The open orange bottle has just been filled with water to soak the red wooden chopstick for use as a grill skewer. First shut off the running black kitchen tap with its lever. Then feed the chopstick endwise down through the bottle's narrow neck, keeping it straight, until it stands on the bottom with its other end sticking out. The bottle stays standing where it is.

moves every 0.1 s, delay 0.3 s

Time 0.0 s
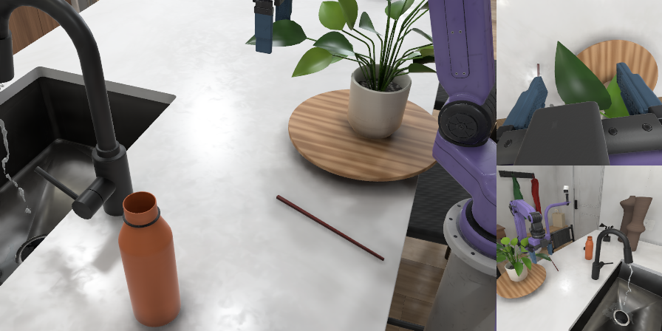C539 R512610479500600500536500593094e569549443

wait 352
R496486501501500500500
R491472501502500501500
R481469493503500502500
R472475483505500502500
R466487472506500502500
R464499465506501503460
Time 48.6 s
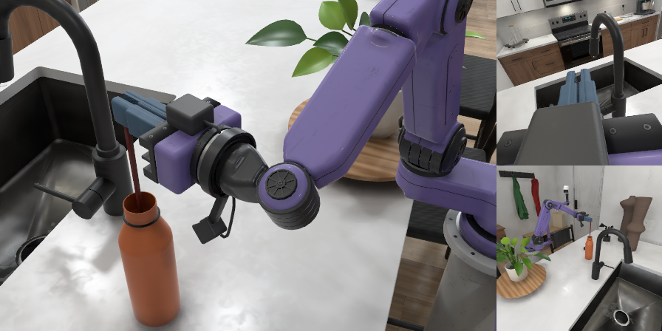C539 R466582375423499564564499577006e548554386

R500534500
R500527500
R500520501
R500514501
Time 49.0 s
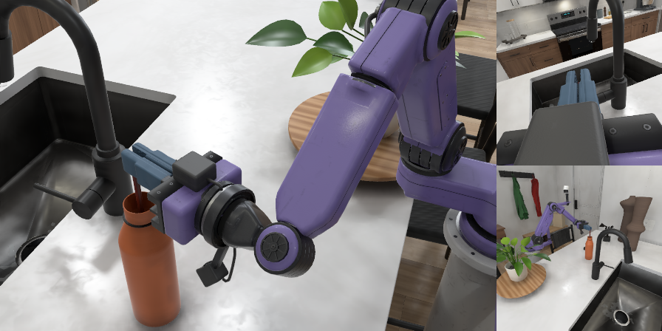C539 R466600375423499564564500577006e543559380

R500510500
R500507499
hold
R499502500
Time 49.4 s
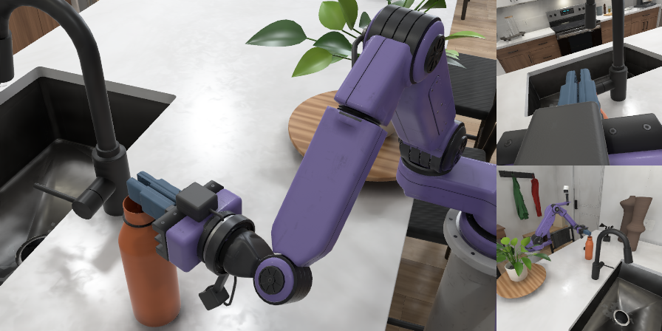C539 R466609376423499564564500577006e540562376

hold
hold
hold
R500500500500500500500
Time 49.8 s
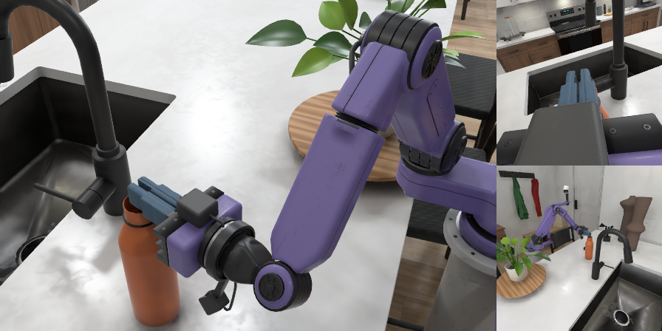C539 R466611375423499564564500577006e539563376

hold
hold
hold
R500500500500500500534
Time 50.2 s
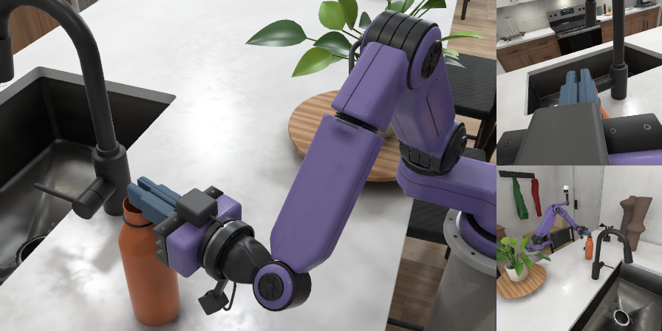C539 R466611375423499564564500577006e539563376

hold
hold
hold
hold
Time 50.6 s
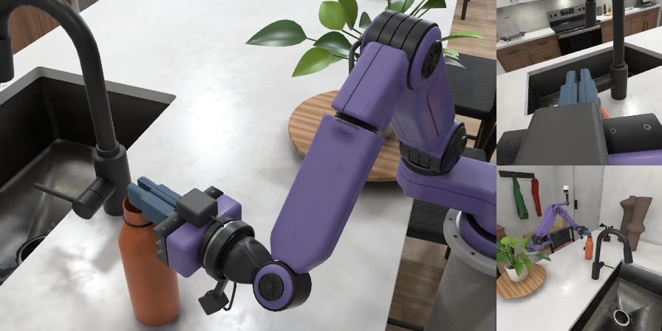C539 R466611375423499564564500577006e539563376

hold
R500497500
R500490500
R503483498499500499500
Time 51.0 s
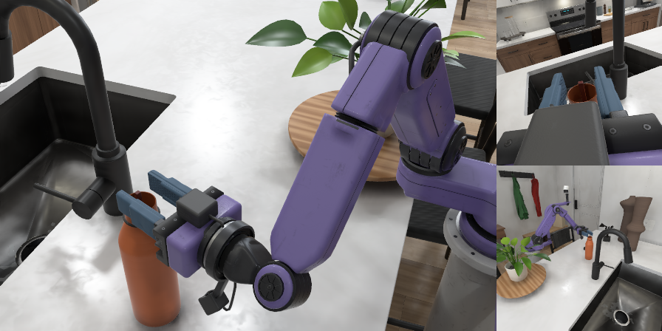C539 R466611375423499564564500577040e539563376

R510478492
R517477485500500500500
R522480481
R522484481
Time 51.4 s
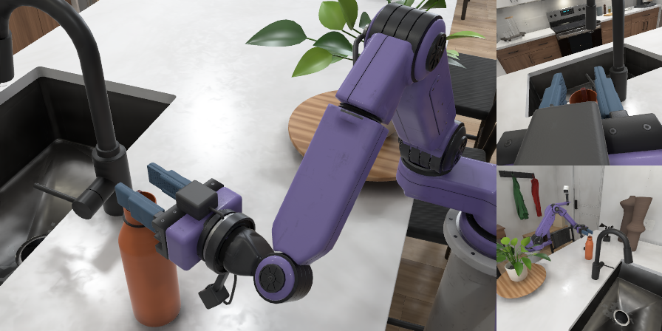C539 R466607375423500564564500577040e541561377

R518489485
R512493490
R506497495
hold
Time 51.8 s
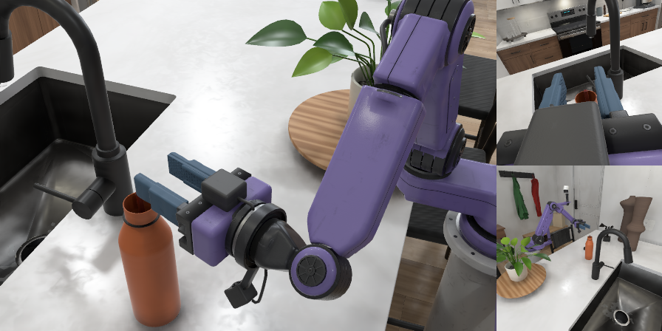C539 R475598368423500564564500577040e547557377

hold
hold
hold
hold
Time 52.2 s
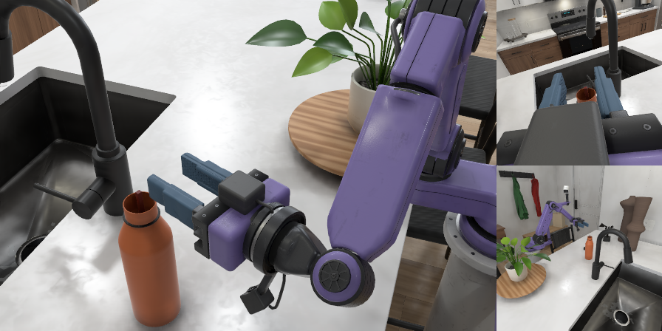C539 R478596365423500564564500577040e549557376

hold
hold
hold
hold
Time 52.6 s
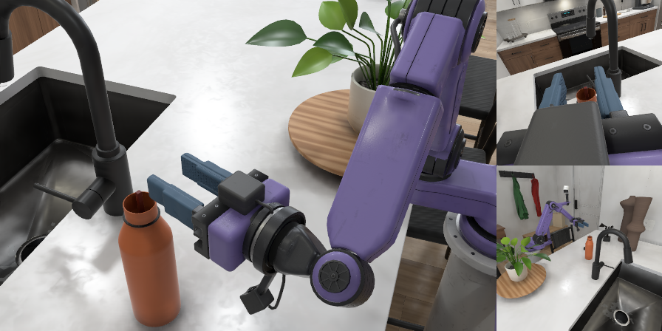C539 R478596365423500564564500577040e549557376

hold
hold
hold
hold
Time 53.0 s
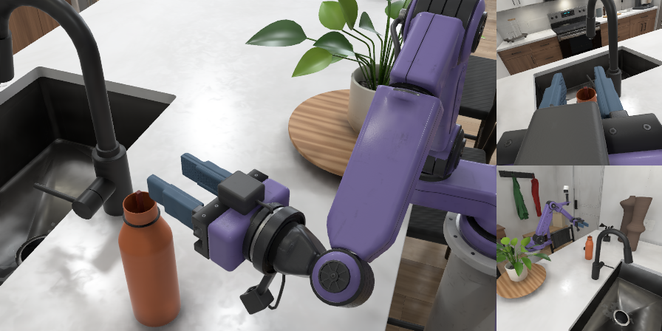C539 R478596365423500564564500577040e549557376

hold
hold
hold
hold
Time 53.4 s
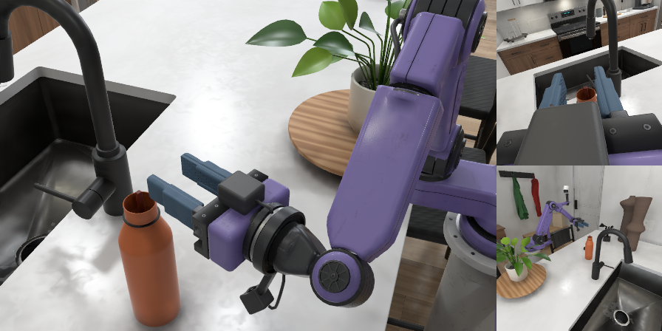C539 R478596365423500564564500577040e549557376

done
